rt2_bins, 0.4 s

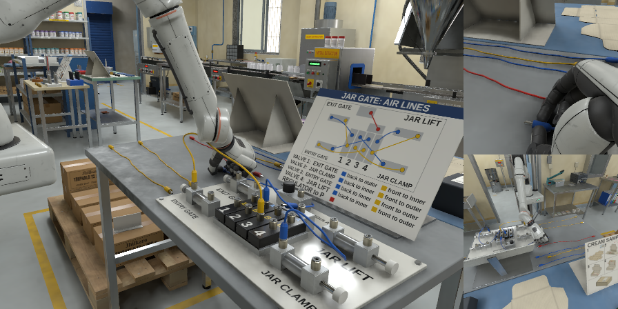R 694 -9 -1, 8 56 -82, 99 -13 1, 0, tips 25 51 154, 27 79 157, 9 62 104, -14 57 93, -30 56 84. Base. Camera -2 -849 390, 63 72 -29, 76 -65 2

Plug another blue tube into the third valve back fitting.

0 128 127 143 128 128 128 254 129 135 124 129 122 124 128 128 124 128 128 125 129 128 125 128 128 128
